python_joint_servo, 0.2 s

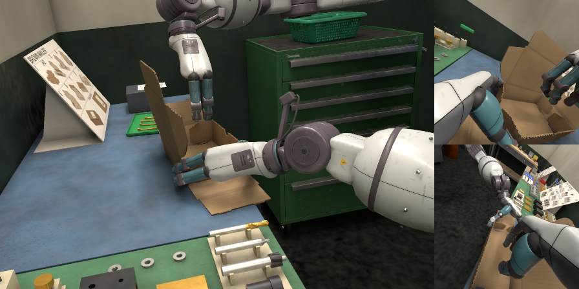R joints 113 27 -81 68 105 -77 -54, 851 -62 978, 1 -16 -99, -4 99 -17, 38, tips 21 29 154, 30 87 154, 5 87 154. L joints 66 39 -46 99 41 -32 85, 841 60 884, 22 -84 -49, -97 -26 0, 119, tips 21 25 146, 29 -140 147, 6 -140 149. Torso joints 423. Base. Camera 882 824 1243, -6 -92 -38, -99 10 -9
right.servo_j([1.970, 0.471, -1.408, 1.188, 1.824, -1.350, -0.937])
right.gripper.move(0.038)
right.move_thumb(0.021, 0.029, 0.154)
right.move_index(0.030, 0.087, 0.154)
right.move_middle(0.005, 0.087, 0.154)
left.servo_j([1.144, 0.688, -0.810, 1.729, 0.708, -0.561, 1.479])
left.gripper.move(0.119)
left.move_thumb(0.021, 0.025, 0.146)
left.move_index(0.029, -0.140, 0.147)
left.move_middle(0.006, -0.140, 0.149)
torso.move(0.423)
base.move(0.000, 0.000, 0.000)

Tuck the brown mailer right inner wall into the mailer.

right.servo_j([2.003, 0.474, -1.384, 1.102, 1.879, -1.456, -1.082])
right.move_index(0.030, 0.088, 0.155)
left.servo_j([1.145, 0.687, -0.810, 1.729, 0.706, -0.563, 1.479])
left.move_thumb(0.021, 0.024, 0.146)
left.move_index(0.030, -0.139, 0.148)
left.move_middle(0.006, -0.140, 0.148)
